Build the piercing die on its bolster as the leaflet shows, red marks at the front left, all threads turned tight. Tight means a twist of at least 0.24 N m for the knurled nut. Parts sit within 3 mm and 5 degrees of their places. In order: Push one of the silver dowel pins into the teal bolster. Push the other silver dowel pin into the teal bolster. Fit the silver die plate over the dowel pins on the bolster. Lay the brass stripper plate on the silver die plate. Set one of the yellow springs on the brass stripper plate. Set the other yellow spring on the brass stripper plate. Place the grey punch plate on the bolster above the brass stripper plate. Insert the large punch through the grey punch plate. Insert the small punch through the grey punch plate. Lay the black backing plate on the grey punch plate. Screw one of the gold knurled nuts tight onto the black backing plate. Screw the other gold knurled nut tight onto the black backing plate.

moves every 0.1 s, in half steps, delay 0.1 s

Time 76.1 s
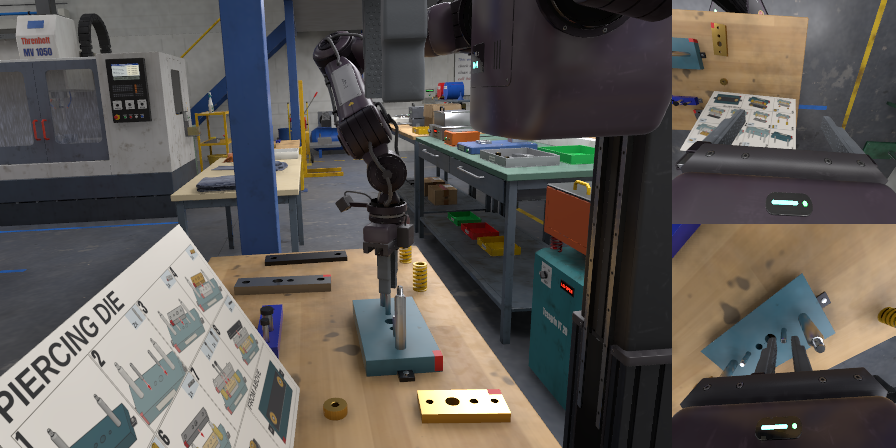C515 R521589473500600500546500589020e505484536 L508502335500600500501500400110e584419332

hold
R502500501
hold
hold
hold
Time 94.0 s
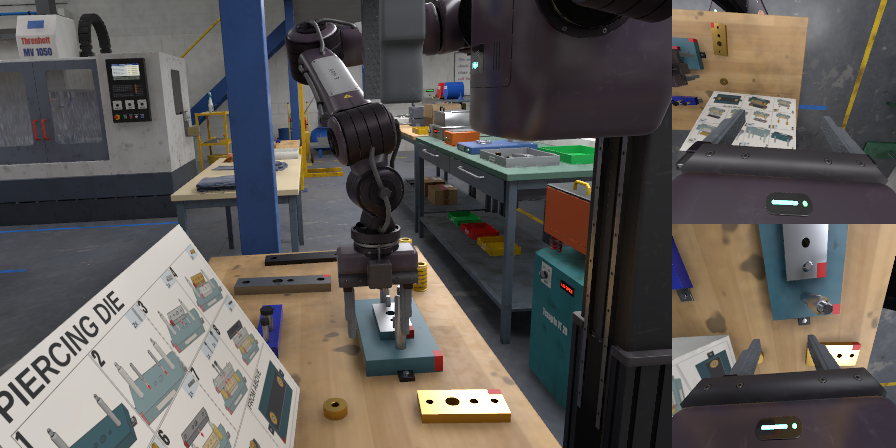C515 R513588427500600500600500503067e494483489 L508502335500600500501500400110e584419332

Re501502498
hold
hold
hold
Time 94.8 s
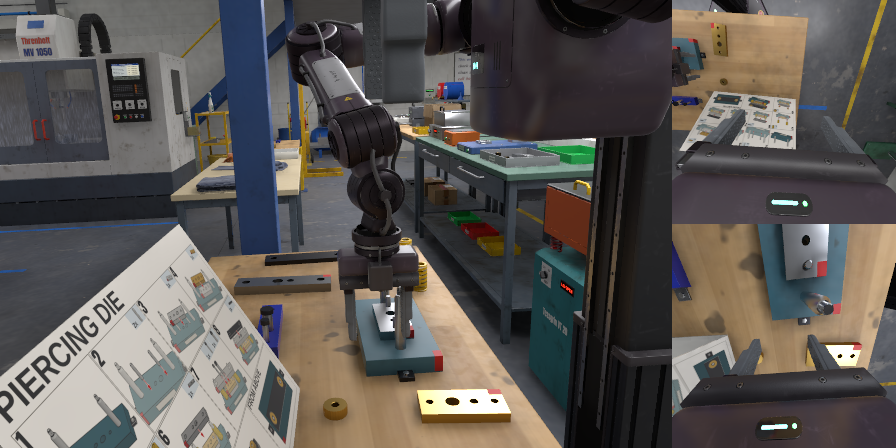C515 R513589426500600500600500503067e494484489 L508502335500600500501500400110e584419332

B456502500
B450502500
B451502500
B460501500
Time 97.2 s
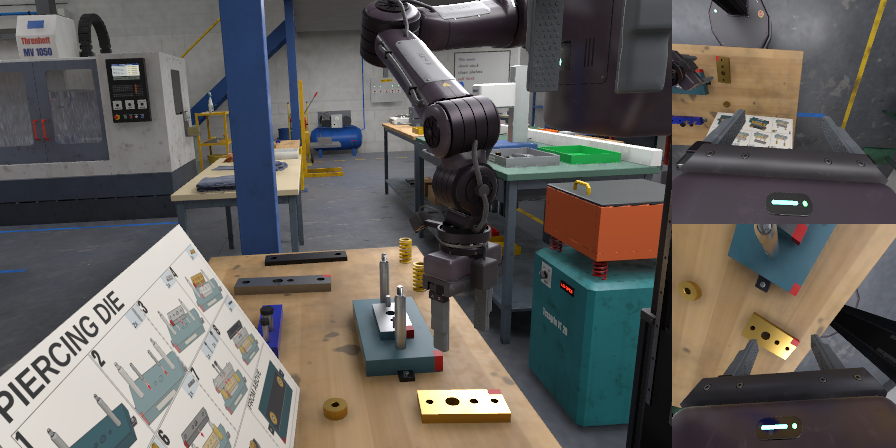C515 R541586418501600500580499560076e525478478 L538502335500600500501500400110e614420332

R498534471497426501500e513562483
R496540477500426500500e516562487
R496542481500432500500e518558486
R500538489499446502500e516548491
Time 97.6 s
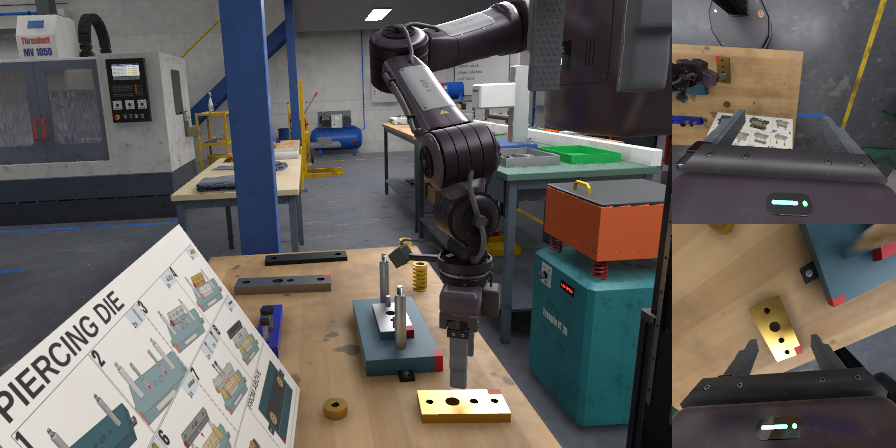C515 R540595410501600501530499596076e528488473 L538502335500600500501500400110e614419332

R502530494499464502500e512534496
R503516499498480499500e506516496
R502506501498492499500e502506501
hold
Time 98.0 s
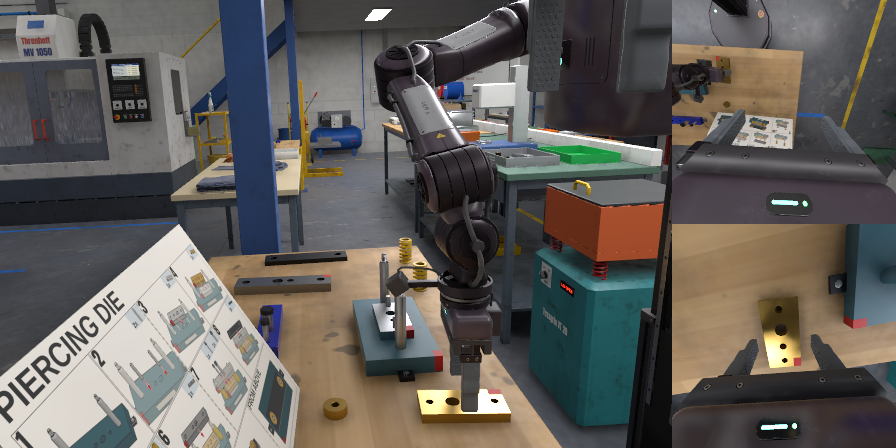C515 R539601408501600500506500600076e530496472 L538502335500600500501500400110e614419332

hold
hold
hold
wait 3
R502504501
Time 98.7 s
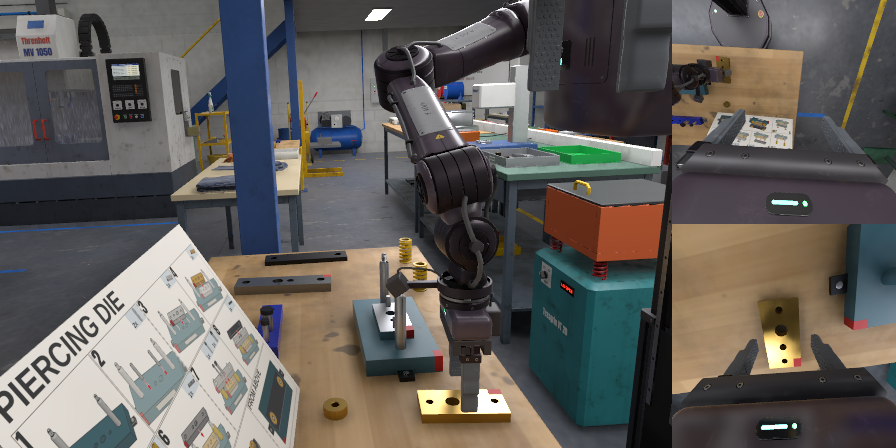C515 R539601408500600500506500600076e530496473 L538502335500600500501500400110e614419332

R500510500
R501520498499498502500
R501528498499498502460
R502522501500500500460e511522493
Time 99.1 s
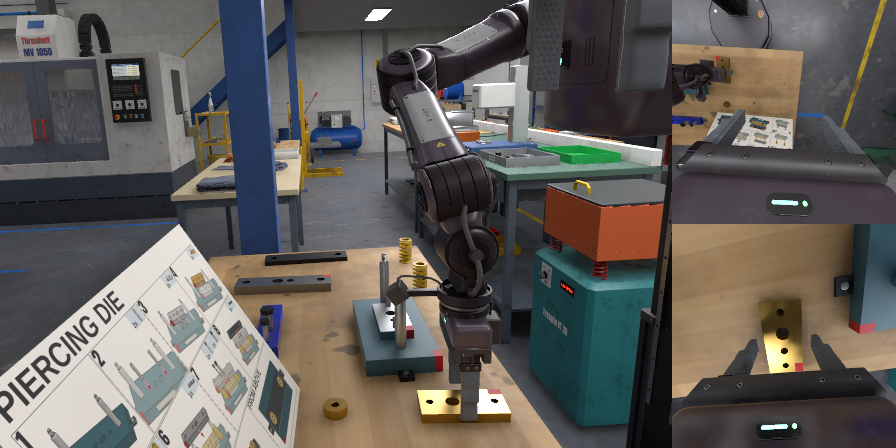C515 R539605408500600500505500600076e531498472 L538502335500600500501500400110e614419332

R501510503500500500460
hold
hold
R503498503500500500460
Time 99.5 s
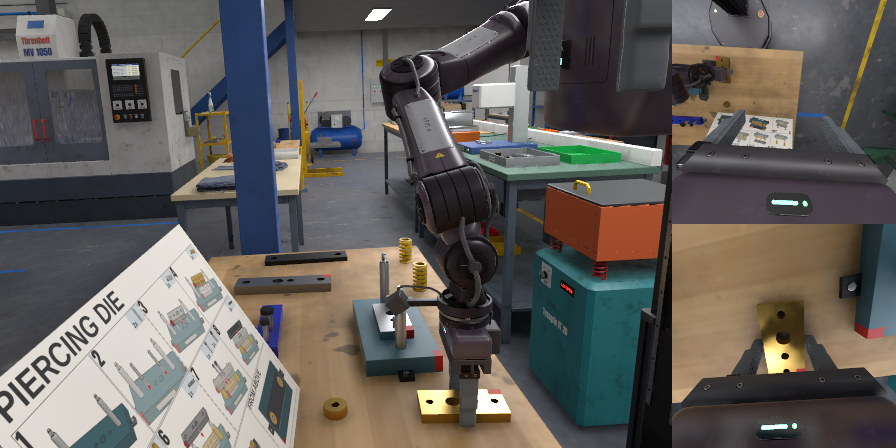C515 R539607408500600500504500600062e532500471 L538502335500600500501500400110e614419332

R504498501500500500490
R504498501500500500490
R504498501500500500490
hold
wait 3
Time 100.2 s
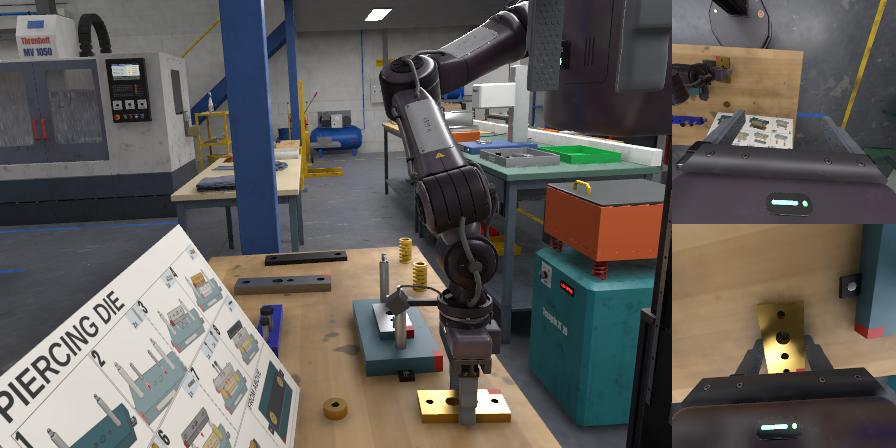C515 R539607408500600500505500600056e532500471 L538502335500600500501500400110e614419332

R501490503
R504480506500504500500
R510454519500520500500
R521436540500540500500
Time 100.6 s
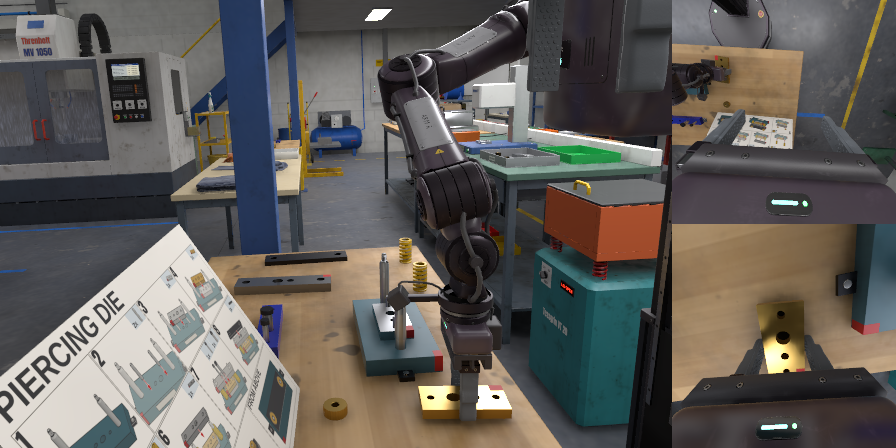C515 R540605408500600500508500600056e532500472 L538502335500600500501500400110e614419332

R536438567499556502500
R548456589500568500500e484502582
R544472598500572500500e485488578
R531480599500572500500e492486578
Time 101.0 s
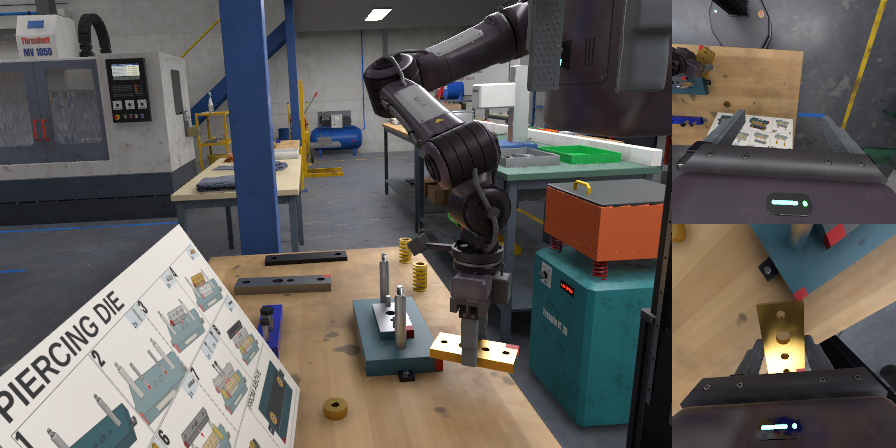C515 R548594424500600500551500586056e528499487 L538502335500600500501500400110e614420332

R510482598501572498500
R488484598501574498500
R463484597500574500500
R449482596500570500500
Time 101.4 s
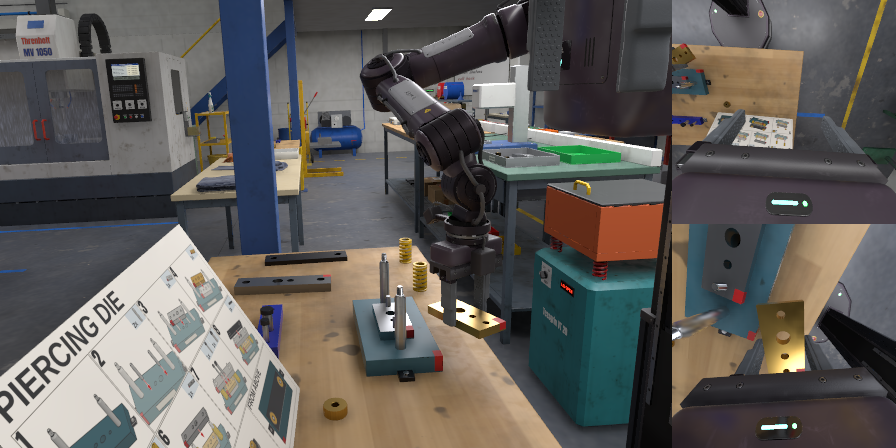C515 R548591446500600500590500545056e528497509 L538502335500600500501500400110e614420332

R449484583500558500500
R459486563500542500500
R476490536500522500500e512484530
R491492514500508500500e503488510
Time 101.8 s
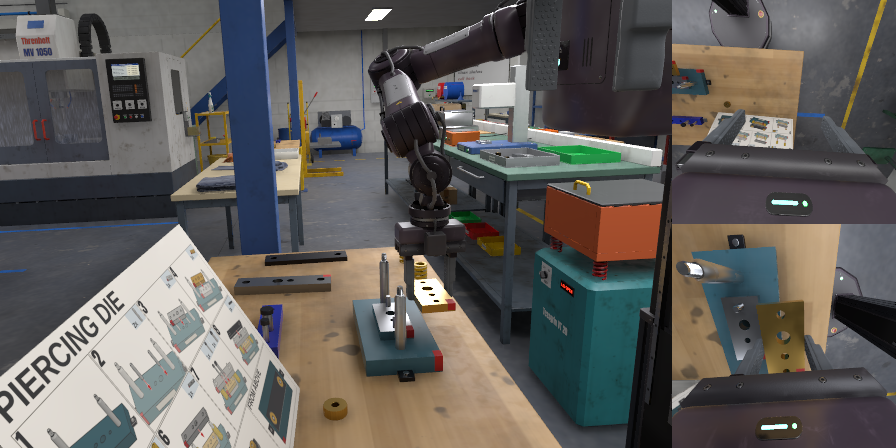C515 R537588462500600500600500506056e533493530 L538502336500600500501500400110e614420332

Re500496500
hold
R504496501500500500500
hold
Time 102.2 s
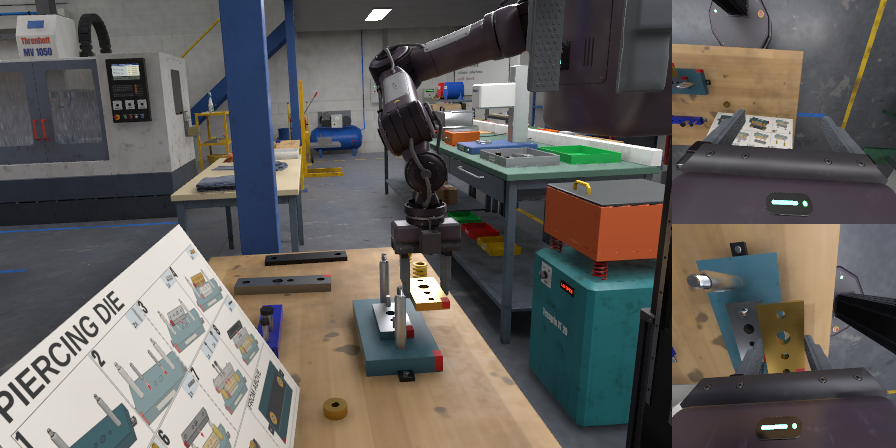C515 R536588463500600500600500504056e534492531 L538502335500600500501500400110e614420332

hold
hold
hold
hold
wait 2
